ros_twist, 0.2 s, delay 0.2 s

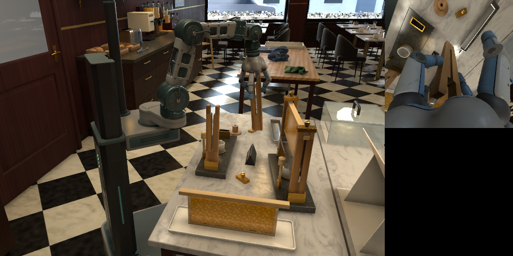R 501 -183 298, 15 -2 -99, 68 -73 12, 43, tips 0 -29 156, 98 0 155, 0 34 157, -97 0 156. Base. Camera -338 -1296 712, 38 83 -41, 91 -42 -1

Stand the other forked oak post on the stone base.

twist: {linear: {x: -0.157, y: 0.135, z: 0.041}, angular: {x: -0.01, y: 0.31, z: 0.18}}
gripper: {position: 0.028}
thumb: {thumb_x: 0.000, thumb_y: 0.000, thumb_z: 0.000}
index: {index_x: 0.000, index_y: 0.000, index_z: 0.000}
middle: {middle_x: 0.000, middle_y: 0.000, middle_z: 0.000}
ring: {ring_x: 0.000, ring_y: 0.000, ring_z: 0.000}
cmd_vel: {linear: {x: 0.000, y: 0.000}, angular: {z: 0.00}}
